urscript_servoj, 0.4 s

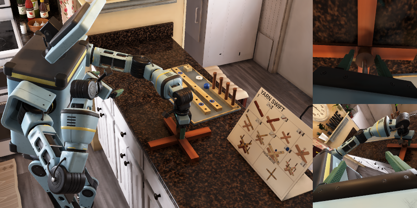R joints 73 50 -16 138 -69 71 34, 281 -115 410, 18 90 -40, 86 -35 -38, 110. L joints 89 7 -84 56 -101 89 -112, 565 58 51, -1 1 -100, -33 94 2, 58. Torso joints 509. Base. Camera 635 -1348 1209, -11 81 -58, 99 14 1
servoj([1.2826, 0.8741, -0.2871, 2.4048, -1.2022, 1.2408, 0.5928]) # right
rq_move(0) # right
servoj([1.5548, 0.1280, -1.4619, 0.9785, -1.7701, 1.5567, -1.9562]) # left
rq_move(121) # left
set_torso([0.509])
set_base([0.000, 0.000, 0.0000])

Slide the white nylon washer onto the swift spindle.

servoj([1.2812, 0.8745, -0.2869, 2.4044, -1.2020, 1.2407, 0.5917]) # right
servoj([1.5762, 0.1291, -1.4997, 0.9799, -1.7382, 1.5432, -2.6618]) # left
